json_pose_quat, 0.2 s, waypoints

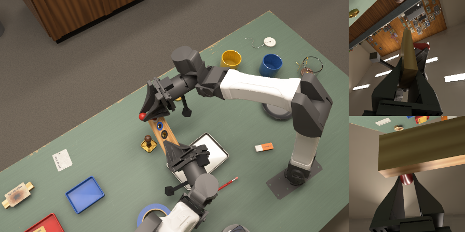R 424 53 197, 5 97 -23, -99 8 9, 22. L 326 33 156, 99 -14 4, 8 74 67, 18. Camera 50 205 982, 37 -25 -89, -53 -85 2
{"right": {"position": [0.424, 0.053, 0.197], "rotation": [0.429, -0.512, 0.595, 0.446], "gripper": 0.022}, "left": {"position": [0.326, 0.033, 0.156], "rotation": [0.688, 0.297, 0.628, 0.211], "gripper": 0.018}}

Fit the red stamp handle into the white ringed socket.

{"right": {"position": [0.424, 0.052, 0.193], "rotation": [0.434, -0.514, 0.600, 0.433], "gripper": 0.012}, "left": {"position": [0.326, 0.032, 0.154], "rotation": [0.689, 0.296, 0.626, 0.215], "gripper": 0.008}}
